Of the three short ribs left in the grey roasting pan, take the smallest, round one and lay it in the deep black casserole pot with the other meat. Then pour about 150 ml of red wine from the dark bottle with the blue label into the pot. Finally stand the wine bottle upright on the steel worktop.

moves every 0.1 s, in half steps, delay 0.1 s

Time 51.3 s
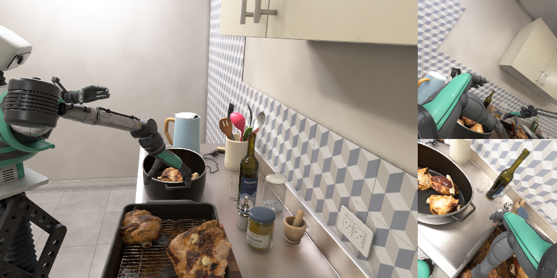C519 R471619480484599503590513542096t515479618i521614620m504615620r487614617l472612597e410536405 L379568585558508419425543450096t515512623i521394624m504394625r487393622l472396602e252580591

R484516421501492504500
R478526437499494503500
R473534453499496503500
R469540463
R468542471
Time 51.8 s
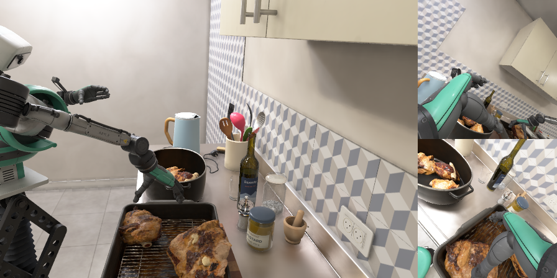C519 R465626464481598503587515546096t515479618i521614620m504615620r487614617l472612597e398535401 L379568585558508419425543450096t515512623i521394624m504394625r487393622l472396602e252579590

R470540474
R475534481
R481524486
R490512492
hold
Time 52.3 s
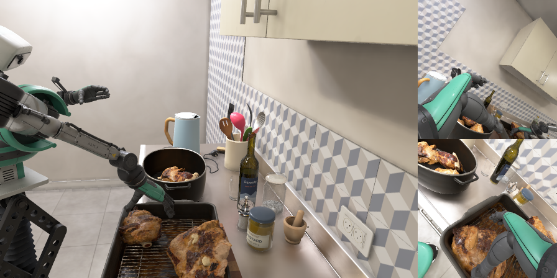C519 R460634459481598503587515546096t515479618i521614620m504615620r487614617l472612597e396534401 L379568584558508419425543450096t515512623i521394624m504394625r487393622l472396602e252579590

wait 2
R502510499
R504520499
R506526498
R507524500
R511522502
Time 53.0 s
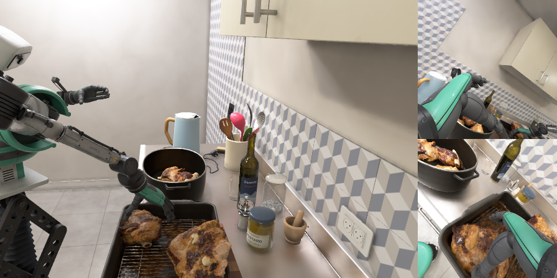C519 R461639459481598503587516546096t515479618i521614620m504615620r487614617l472612597e400536401 L379568585558508419425543450096t515512623i521394624m504394625r487393622l472396602e252579590

R517518503
R524514503
R529510504t499503501e520518501
R532508504t498505502
R535508505
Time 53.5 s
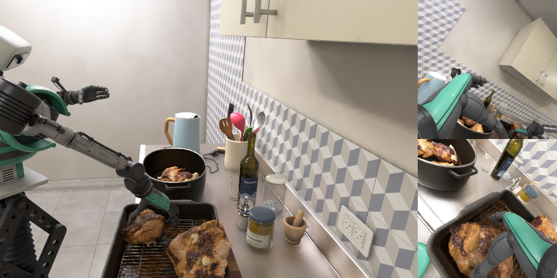C519 R466641460480598503587516546096t517476617i521614620m504615620r487614617l472612597e406539402 L378568585558508419425543450096t515512623i521394624m504394625r487393622l472396602e252580591

R534508503t497506502
R528508502t497507502
R517508500t497508502
hold
Rt497507502
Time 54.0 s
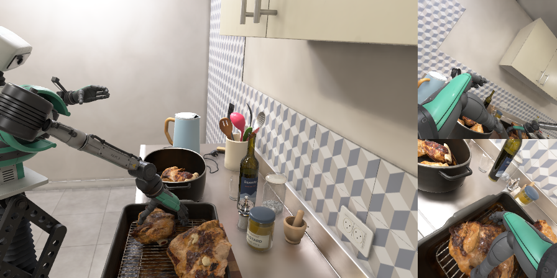C519 R471642461479598502587517546096t516479618i521614620m504615620r487614617l472612597e410541403 L378568585558508419425543450096t515512623i521394624m504394625r487393622l472396602e252580591

Rt497505502
hold
R502498499
R502486499
R501468497t499503502
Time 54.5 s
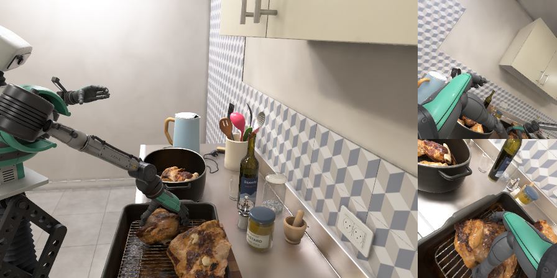C519 R472641461481598503587516546096t514482619i521614620m504615620r487614617l472612597e409541403 L379568585558508419425543450096t515512623i521394624m504394625r487393622l472396602e252580591

R499450498t500502501
R497438502502500499500t502500501i500495503m500498502r500499501l500492505
R501436509503506498500t502502502i500493504m500495503r500496503l500493505
R506444515507514495500i500493504m500495503l500496503
R513458523512524492500t501504502m500494503r500495503l500498501e483494497
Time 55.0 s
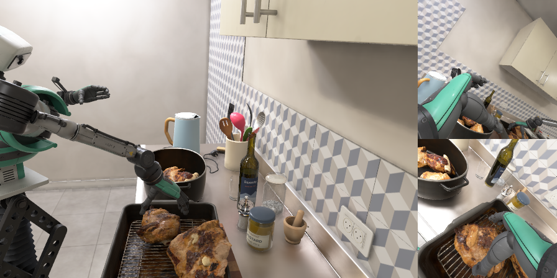C519 R472628462482598505589514544096t515484621i521609623m504611623r487612619l472606601e401537401 L379568584558508419425543450096t515512623i521394624m504394625r487393622l472396602e252580591

R518468526515530490500i500496502m500498501r500495502
R522472531515532490500t500510502i500494502m500497500
R520474532515532490500t500502500i500499500m500499500
R520474532515534490500t500498500i500503499m500499501
R518474534516534489500
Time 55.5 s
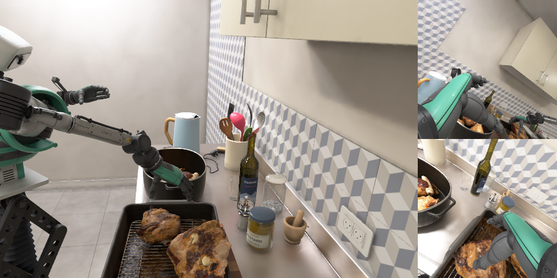C519 R478619471496598522599500516096t515490623i521601626m504607625r487607621l472604602e401538400 L379568585558508419425543450096t515512623i521394624m504394625r487393622l472396602e252580591

R519472535516534489500
R521474534518534490500
R521474534518536490500
R520474532515536490500
R521476534515534490500
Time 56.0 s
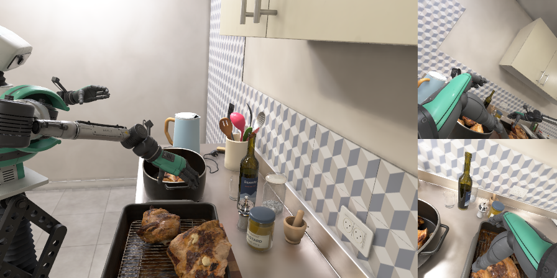C519 R483612479512593534599492487096t515488623i521606624m504607625r487607621l472604602e406548399 L379568584558508419425543450096t515512623i521394624m504394625r487393622l472396602e252580591

R523482537516534489500
R528490537516534489500
R531496537515534490500
R536504538515534490500
R538512541516534489500
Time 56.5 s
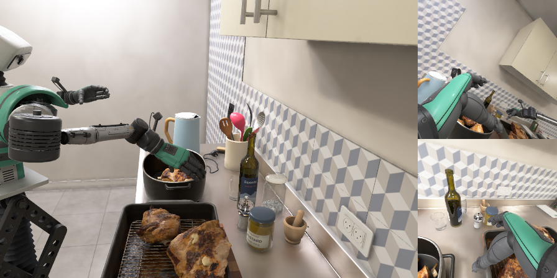C519 R491609489532586540589487456096t515488623i521606624m504607625r487607621l472604602e421556405 L379568584558508419425543450096t515512623i521394624m504394625r487393622l472396602e252580591

R543520541516534489500
R546524541515534490500
R546528541515534490500
R547528543514534488500
R547528543514534488500
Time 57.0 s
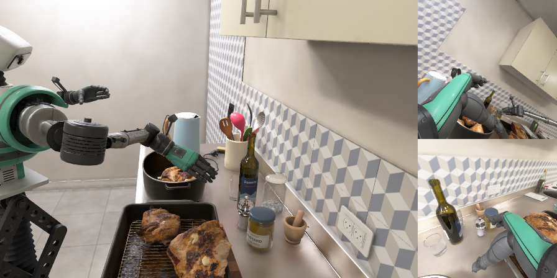C519 R503614500552576538570487430096t515488623i521606624m504607625r487607621l472604602e439563422 L379568585558508419425543450096t515512623i521394624m504394625r487393622l472396602e252580591

R547526543516534489500
R547526543516534489500
R546526541515534490500
R543524541515532490500
R540520540515530490500e519544577
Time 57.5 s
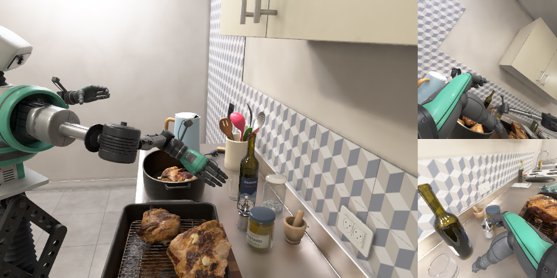C519 R517621512571564528542494409096t515488623i521606624m504607625r487607621l472604602e450571444 L379568585558508419425543450096t515512623i521394624m504394625r487393622l472396602e252580591

R536518534512526492500e507558563
R530520526508522494500e498562550
R521512517507516495500e496546539
R514508513505510497500e496532529
R507502507502506496500
